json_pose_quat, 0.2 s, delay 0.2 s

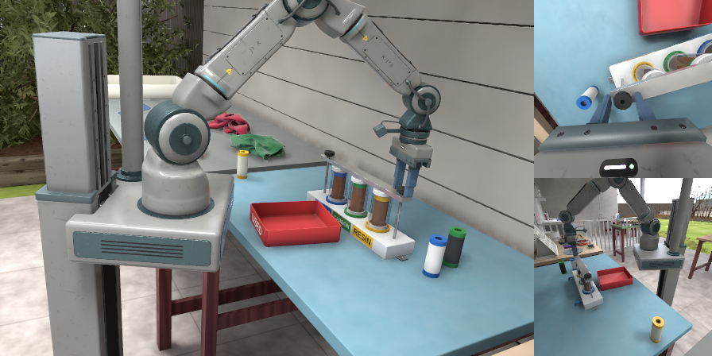R 592 140 177, -1 1 -100, -25 97 1, 42. Base. Camera 240 -913 557, 1 94 -34, 100 1 7
{"arm": {"position": [0.592, 0.140, 0.177], "rotation": [0.004, 0.127, -0.992, -0.005], "gripper": 0.042}, "base": [0.000, 0.000, 0.000]}

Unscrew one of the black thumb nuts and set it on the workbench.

{"arm": {"position": [0.593, 0.140, 0.177], "rotation": [0.004, 0.124, -0.992, -0.004], "gripper": 0.028}}
